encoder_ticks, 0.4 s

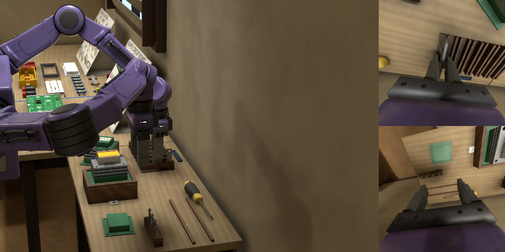R joints 116 58 77 119 -37 -112 97, 428 -205 975, 0 0 -100, 2 100 0, 72. L joints 128 0 18 84 -5 -55 39, 559 135 830, 0 0 -100, 2 100 0, 20. Torso joints 677. Base. Camera 120 -1618 1591, 28 90 -35, 96 -29 2
3366,2710,2928,3396,1628,772,3149,72,3501,2046,2252,3002,1991,1423,2488,20,677,0,0,2048

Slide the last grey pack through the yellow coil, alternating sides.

3366,2709,2928,3396,1628,772,3149,72,3501,2040,2250,3002,1990,1423,2492,0,677,0,0,2048
